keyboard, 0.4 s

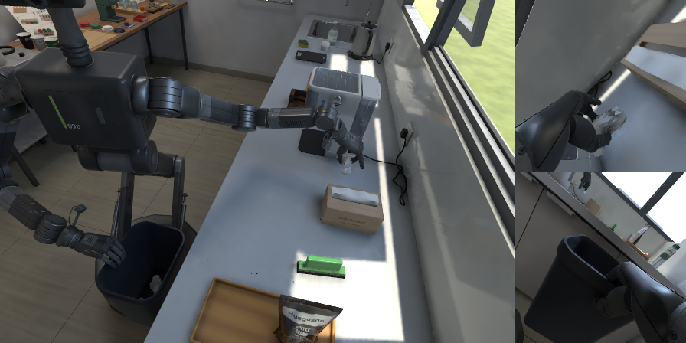R -406 901 507, 42 91 -6, 90 -42 -13, 0, tips 15 38 124, 20 54 125, 3 53 125, -13 54 120, -27 61 108. L 390 686 809, 15 97 17, -95 9 30, 36, tips 16 -24 125, 23 -102 125, 6 -48 126, -10 -40 66, -21 -39 60. Base. Camera 1583, 5 68 73, 100 -7 0

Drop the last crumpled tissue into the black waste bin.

R> x1 L> a5 r15 w1 x7 thumb 0 -6 -1
